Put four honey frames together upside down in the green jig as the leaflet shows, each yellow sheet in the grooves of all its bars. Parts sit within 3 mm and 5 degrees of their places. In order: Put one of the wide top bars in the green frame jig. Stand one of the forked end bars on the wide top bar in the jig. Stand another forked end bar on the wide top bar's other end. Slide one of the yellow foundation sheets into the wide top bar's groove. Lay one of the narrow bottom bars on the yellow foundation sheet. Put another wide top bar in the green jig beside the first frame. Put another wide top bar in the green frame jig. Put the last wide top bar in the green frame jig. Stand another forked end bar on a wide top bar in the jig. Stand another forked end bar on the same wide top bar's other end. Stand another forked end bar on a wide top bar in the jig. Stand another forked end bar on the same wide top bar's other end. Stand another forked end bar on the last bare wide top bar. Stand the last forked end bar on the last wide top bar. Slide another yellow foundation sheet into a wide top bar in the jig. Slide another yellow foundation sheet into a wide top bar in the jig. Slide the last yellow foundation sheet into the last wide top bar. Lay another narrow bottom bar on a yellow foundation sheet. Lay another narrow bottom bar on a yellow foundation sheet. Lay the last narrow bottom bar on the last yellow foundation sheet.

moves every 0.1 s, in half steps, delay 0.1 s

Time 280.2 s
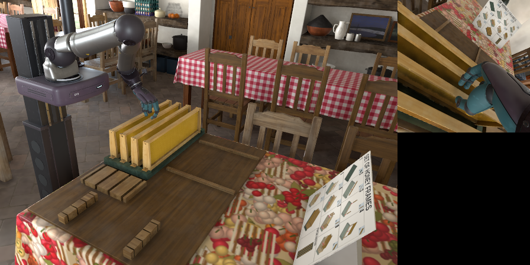C527 R451647575500600500588500453022t515530623i524566624m506567624r490540565l478539558e444544517

Rt500495502i500502501m500501501r500500501l501500501
R498500499t500497501i500501500
R498508499t500496501l500500501
R498518499t500499500i500499500m500499500
R498526499i500499500m500499500
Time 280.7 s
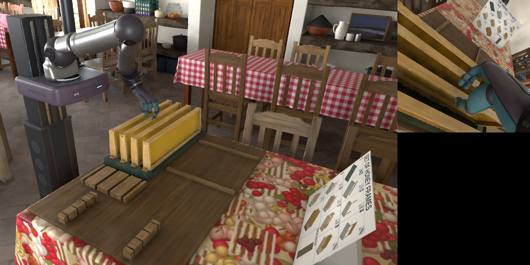C527 R451647575500600500588500452026t515527624i524567625m506568625r490540566l479539559e445545517

R498528499
R498520499
hold
hold
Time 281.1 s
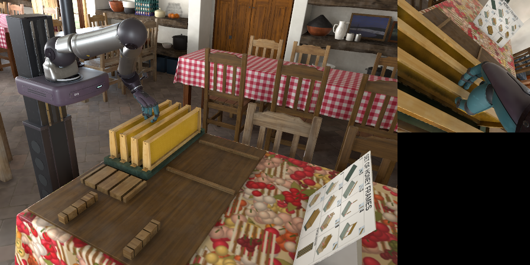C527 R451651575500600500588500452025t515527624i524567625m506567625r490540566l479539559e446548518

Rt500504500i500495500m500495500
hold
Rt500504500i500495500m500495500
Rt500503500i500495500m500495500
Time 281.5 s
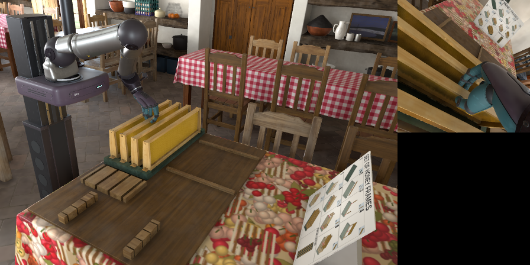C527 R451652575500600500588500452018t515530624i524563625m506563625r490540566l479539559e446548518

Rt500499500i500499500m500499500
Rt500506498i499498499m500498498r500500499
Rt501513496i499495498m500495497r500500497l500500497
Rt502518495i499493498m500493497l501500497
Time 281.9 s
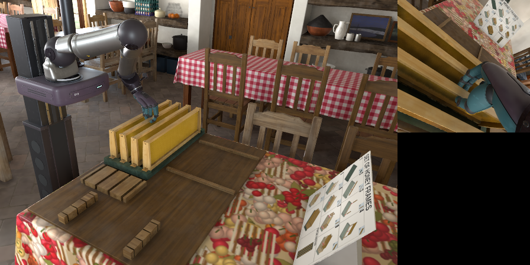C527 R451652575500600500588500452016t515530624i523561625m506561625r490540565l479539559e446548518

Rt502516495i499493497r500500497
Ri499492497m499492497r500500497l501501498
R498496499i499491497l500500498
R498494499498500499500r500500497l500500498
